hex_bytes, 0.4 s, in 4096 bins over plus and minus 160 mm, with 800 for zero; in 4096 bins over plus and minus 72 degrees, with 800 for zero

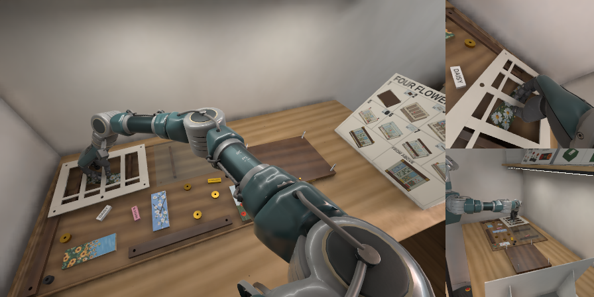R -433 526 373, 0 100 0, -95 0 -31, 11, tips 15 34 125, 25 59 126, 6 60 125, -10 40 60, -21 40 54. Base. Head -38 46. Camera 562, 0 72 69, 100 0 0

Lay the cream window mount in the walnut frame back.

8276E856C800800800FFF800800800800800800800800800800800800800800800800800800800800
